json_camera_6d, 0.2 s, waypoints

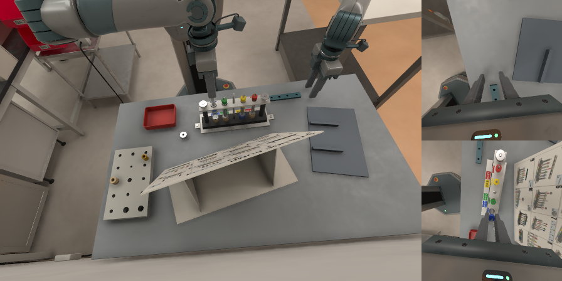R 3 -156 607, 11 45 88, 7 88 -46, 16. L 401 -203 774, 10 46 88, 7 88 -46, 42. Camera 659, -10 -46 -88
{"right": {"position": [0.003, -0.156, 0.607], "rotation": [0.991, -0.114, -0.064, 0.071, 0.884, -0.462], "gripper": 0.016}, "left": {"position": [0.401, -0.203, 0.774], "rotation": [0.992, -0.109, -0.059, 0.070, 0.883, -0.465], "gripper": 0.042}}

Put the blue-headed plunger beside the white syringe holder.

{"right": {"position": [-0.005, -0.175, 0.565], "rotation": [0.992, -0.113, -0.063, 0.071, 0.884, -0.462], "gripper": 0.000}, "left": {"position": [0.401, -0.203, 0.774], "rotation": [0.992, -0.109, -0.058, 0.070, 0.882, -0.465], "gripper": 0.042}}
